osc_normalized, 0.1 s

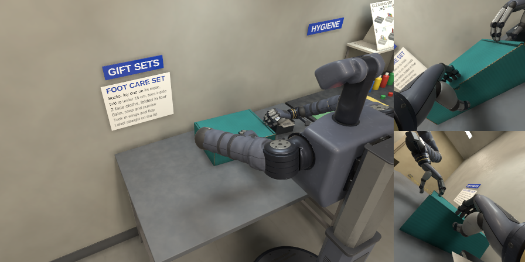R 597 -177 902, 20 78 -60, 4 60 80, 20, tips 15 29 124, 21 64 125, 4 64 125, -12 65 122, -27 67 109. L 516 19 895, 48 -4 -88, -88 7 -48, 69, tips 15 -5 124, 21 -89 125, 4 -89 126, -13 -89 122, -27 -91 108. Base. Camera -423 731 1809, 74 -33 -58, -43 -90 -3

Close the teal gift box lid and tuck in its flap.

[0.000, 0.000, 0.000, 0.000, 0.000, 0.000, 0.90, 0.000, 0.000, 0.000, 0.000, 0.000, 0.000, 0.000, 0.000, 0.000, 0.000, 0.000, 0.000, 0.000, 0.000, 0.000, 0.000, 0.000, 0.000, 0.000, 0.000, 0.000, -0.43, 0.000, 0.000, 0.000, 0.000, 0.000, 0.000, 0.000, 0.000, 0.000, 0.000, 0.000, 0.000, 0.000, 0.000, 0.000, 0.000, 0.000, 0.000]
